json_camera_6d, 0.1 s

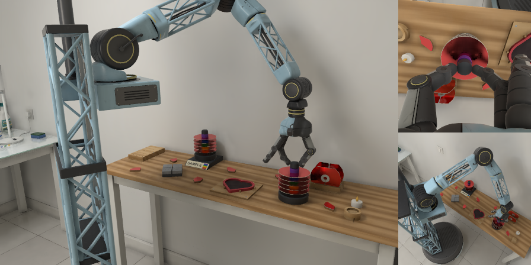R 368 108 1293, 4 97 26, -85 -10 51, 29, tips 0 -27 176, 30 104 173, 0 25 177, -30 107 171. Camera 1403, -3 -97 -25
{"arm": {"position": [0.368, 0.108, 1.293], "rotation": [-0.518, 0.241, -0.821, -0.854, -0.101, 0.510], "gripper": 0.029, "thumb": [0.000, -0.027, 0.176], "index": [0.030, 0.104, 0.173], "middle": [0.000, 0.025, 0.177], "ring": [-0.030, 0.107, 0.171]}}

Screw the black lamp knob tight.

{"arm": {"position": [0.366, 0.110, 1.293], "rotation": [-0.811, 0.176, -0.557, -0.584, -0.191, 0.789], "gripper": 0.014, "thumb": [0.000, -0.018, 0.173], "index": [0.030, 0.108, 0.171], "middle": [0.000, 0.014, 0.174], "ring": [-0.030, 0.106, 0.172]}}
